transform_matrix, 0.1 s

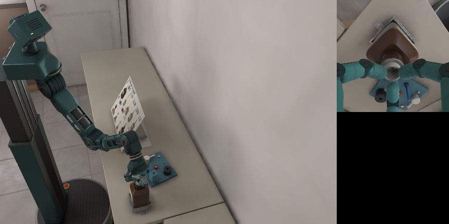R 470 -347 189, 0 0 -100, -46 89 0, 20, tips 0 -18 136, 15 9 136, -16 9 136. Base. Camera 463 -1207 1377, 12 75 -66, 99 -13 3
matrix: -0.887 -0.461 0.001 0.470 -0.461 0.887 -0.001 -0.347 -0.001 -0.001 -1.000 0.189; gripper: 0.020; thumb: 0.000 -0.018 0.136; index: 0.015 0.009 0.136; middle: -0.016 0.009 0.136
base: 0.000 0.000 0.000

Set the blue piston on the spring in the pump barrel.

matrix: -0.887 -0.462 0.001 0.470 -0.462 0.887 -0.001 -0.347 0.000 -0.001 -1.000 0.190; gripper: 0.027; thumb: 0.000 -0.021 0.136; index: 0.018 0.010 0.136; middle: -0.018 0.010 0.136
